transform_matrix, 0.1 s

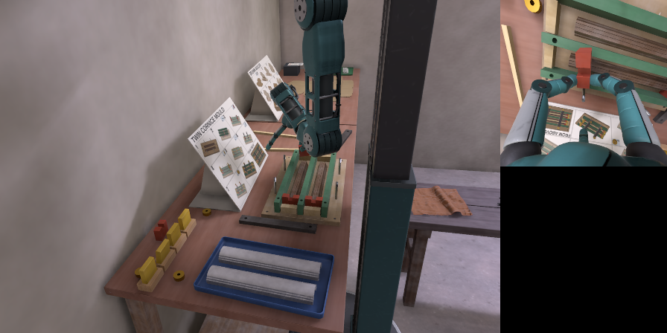R 175 -268 120, -10 -4 -99, 27 96 -7, 85, tips 0 -18 153, 16 9 153, -100 57 133. Base. Camera -6 945 701, 26 -84 -47, -96 -26 -8
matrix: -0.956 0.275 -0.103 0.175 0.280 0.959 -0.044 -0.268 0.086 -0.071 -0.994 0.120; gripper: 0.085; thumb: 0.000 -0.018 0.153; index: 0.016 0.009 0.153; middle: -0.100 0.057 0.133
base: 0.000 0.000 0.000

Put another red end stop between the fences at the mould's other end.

matrix: -0.900 0.421 -0.110 0.140 0.432 0.896 -0.102 -0.301 0.056 -0.139 -0.989 0.116; gripper: 0.070; thumb: 0.000 -0.011 0.150; index: 0.006 0.004 0.148; middle: -0.100 0.058 0.133
